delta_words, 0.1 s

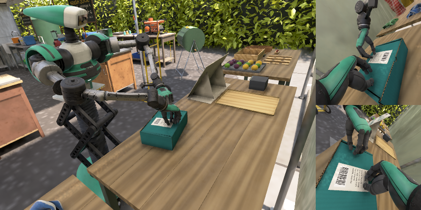R 16 522 804, 4 100 3, 70 -5 71, 12, tips 14 33 125, 22 60 125, 4 60 125, -13 60 122, -28 62 109. L -1 521 935, 13 93 -35, -34 37 86, 18, tips 15 -32 124, 24 -64 125, 7 -65 125, -10 -40 66, -22 -39 60. Base. Camera 618, -4 46 89, 100 9 0

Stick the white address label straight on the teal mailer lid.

R down 5 near 2 tipaway 0 open 8t500492502i500500500m500500500r500500500 L down 5 near 2 tipaway 0 open 3t500503501r500500500l500500500 B500500500
